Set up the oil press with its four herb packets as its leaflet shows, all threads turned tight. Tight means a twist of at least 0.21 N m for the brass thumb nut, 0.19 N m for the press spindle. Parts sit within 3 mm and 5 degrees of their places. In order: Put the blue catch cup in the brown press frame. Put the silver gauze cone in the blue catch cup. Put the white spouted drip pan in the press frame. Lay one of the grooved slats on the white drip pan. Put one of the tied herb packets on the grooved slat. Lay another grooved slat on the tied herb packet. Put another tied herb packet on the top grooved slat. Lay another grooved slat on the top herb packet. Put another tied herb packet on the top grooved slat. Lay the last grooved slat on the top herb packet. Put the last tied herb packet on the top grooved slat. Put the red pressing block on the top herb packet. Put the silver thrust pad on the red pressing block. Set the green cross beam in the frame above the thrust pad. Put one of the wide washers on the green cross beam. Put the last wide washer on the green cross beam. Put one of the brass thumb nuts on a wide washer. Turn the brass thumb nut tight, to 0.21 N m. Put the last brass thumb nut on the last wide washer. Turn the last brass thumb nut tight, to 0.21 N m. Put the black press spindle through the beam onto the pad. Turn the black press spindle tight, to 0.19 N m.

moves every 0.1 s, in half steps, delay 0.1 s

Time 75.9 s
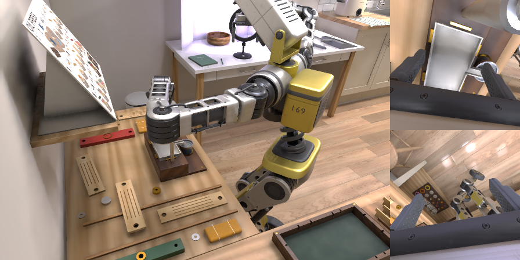C533 R566601606500600500600500503110e634570600 L474653480498600504586500551096e482594407

L516464510500466498500
L514472508500470498500
L514472510500470498500
L518462514500460498500
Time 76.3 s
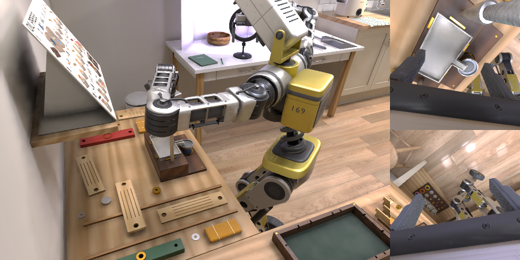C533 R566601606500600500600500503110e634570600 L478645482498600503570499572096e481591409

L522450517500446498500
L522448517500442498500
L518454516500448498500
L512466512502462498500
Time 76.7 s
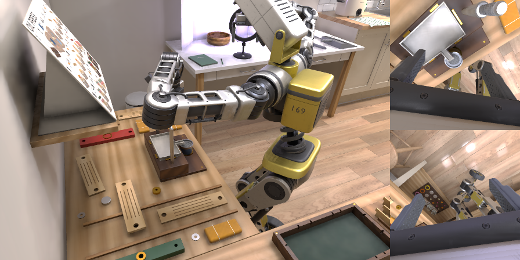C533 R566601606500600500600500503110e634570600 L482635486498600503538498592096e479587413

L508476508502472498500
L508472508500470498500
L510462512500462498500e498474516
L510452514500452498500e500468518
